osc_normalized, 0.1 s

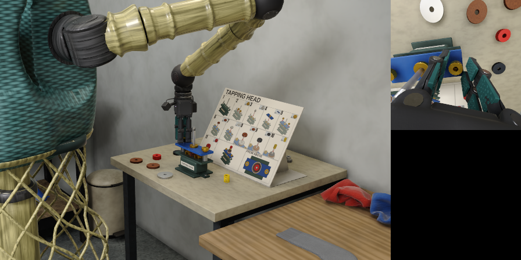R 552 -97 121, 0 0 -100, 54 84 0, 34. Base. Camera -811 -1478 708, 69 67 -28, 70 -72 1

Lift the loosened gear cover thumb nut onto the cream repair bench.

[0.000, 0.000, 0.000, 0.000, 0.000, 0.000, 0.39, 0.000, 0.000, 0.000]
